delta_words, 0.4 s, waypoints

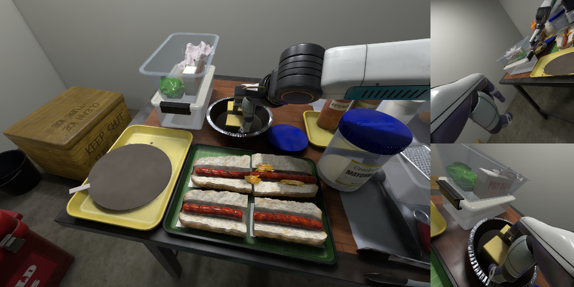R 61 313 395, -21 98 5, -17 -9 98, 31, tips 15 11 122, 16 81 123, 7 33 70, -8 29 65, -17 31 57. L -474 208 314, 25 93 25, -65 36 -67, 10, tips 15 -27 122, 15 -68 123, 6 -36 87, -9 -31 78, -19 -32 70. Camera 1131, 0 71 70, 100 0 0

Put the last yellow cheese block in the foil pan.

R right 1 up 34 tipaway 0 open 3t500499500i500503499m500500501r500500500l500500500 L right 0 open 1t499500500i500501500m500500499r500500500l500500500
